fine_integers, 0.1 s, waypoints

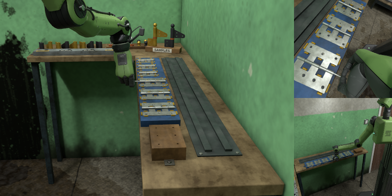R 526 -304 20, 55 0 -84, -81 -27 -53, 0, tips 19 38 106, 20 52 108, 7 45 62, -10 43 56. Base. Camera -525 -708 406, 88 29 -37, 31 -95 0
52624,-30426,1962,-21673,16410,-6391,0,1858,3837,10621,1952,5196,10802,672,4542,6242,-995,4340,5584,0,0,0

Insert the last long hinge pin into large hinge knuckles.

52545,-30390,1899,-21616,16402,-6390,32,1758,3637,10621,1952,5396,10802,674,4452,6235,-993,4252,5578,65,0,2
